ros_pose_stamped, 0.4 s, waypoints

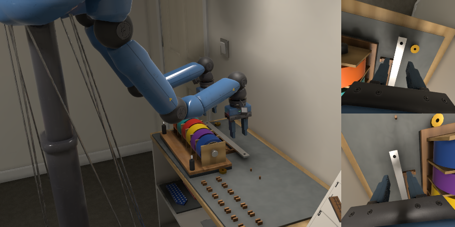R 572 -45 109, 3 2 -100, -100 3 -3, 42. L 572 240 105, 4 0 -100, 100 4 4, 42. Base. Camera -152 -1403 814, 29 88 -37, 94 -33 -7
right_pose: {position: {x: 0.5723, y: -0.0452, z: 0.1085}, orientation: {x: -0.696, y: 0.718, z: -0.005, w: 0.017}}
right_gripper: {position: 0.0417}
left_pose: {position: {x: 0.5721, y: 0.2398, z: 0.1050}, orientation: {x: 0.694, y: 0.720, z: 0.014, w: 0.017}}
left_gripper: {position: 0.0417}
base: {forward: 0.0000, left: 0.0000, turn_left: 0.000}

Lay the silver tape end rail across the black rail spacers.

right_pose: {position: {x: 0.5779, y: -0.0450, z: 0.0307}, orientation: {x: -0.709, y: 0.705, z: -0.002, w: 0.000}}
left_pose: {position: {x: 0.5776, y: 0.2389, z: 0.0298}, orientation: {x: 0.707, y: 0.707, z: 0.003, w: 0.000}}
base: {forward: 0.0000, left: -0.0001, turn_left: 0.000}
